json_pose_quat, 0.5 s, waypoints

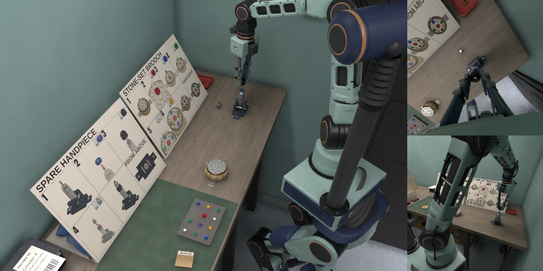R 484 -19 1017, 0 1 -100, 5 -100 0, 27. Camera -383 925 1914, 55 -47 -69, -66 -76 0
{"arm": {"position": [0.484, -0.019, 1.017], "rotation": [0.002, -1.000, -0.023, -0.002], "gripper": 0.027}}

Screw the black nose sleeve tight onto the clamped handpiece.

{"arm": {"position": [0.484, -0.021, 1.011], "rotation": [0.003, -0.996, -0.093, -0.001], "gripper": 0.001}}
